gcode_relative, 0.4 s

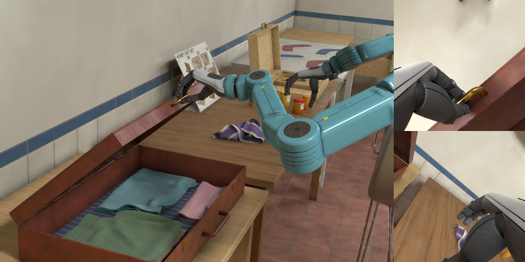R 522 -233 304, 25 0 -97, 97 0 25, 80, tips 15 -1 124, 21 94 126, 4 94 125. L 596 343 399, 67 17 -72, -70 -19 -69, 0, tips 15 -43 123, 21 -50 125, 5 -48 123. Base. Camera -285 1544 830, 54 -78 -33, -81 -58 6

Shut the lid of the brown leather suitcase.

T2 G91 G1 X-30.2 Y-7.6 Z-35.9 A0.5 B-1.4 C-0.1 S0.0
